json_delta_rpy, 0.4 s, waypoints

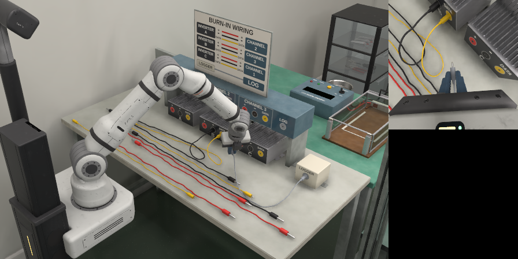R 634 -174 77, 25 34 -90, 80 -60 0, 11. Camera -623 -1156 1173, 61 59 -53, 69 -73 -1

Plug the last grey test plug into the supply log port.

{"arm": {"position": {"x": 16.7, "y": -57.6, "z": 69.4}, "rotation": {"roll": 0.4, "pitch": -0.1, "yaw": -25.3}, "grip": 0.00}}
